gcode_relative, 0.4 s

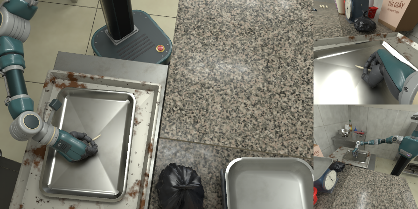R 514 -468 21, 2 50 -87, 99 9 7, 0, tips 17 37 106, 19 51 107, 6 44 71, -9 41 63, -21 40 57. Camera 812 -431 1013, -26 20 -94, 60 80 0

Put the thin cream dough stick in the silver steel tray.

G91 G1 X0.0 Y0.0 Z0.0 A0.0 B0.0 C0.0 S10.3
M100 (thumb) 0.0 -6.0 -0.3
M100 (index) -1.5 9.0 0.3
M100 (middle) 0.1 0.0 2.1
M100 (ring) -0.9 -0.3 1.9
M100 (little) 0.1 -0.5 2.5
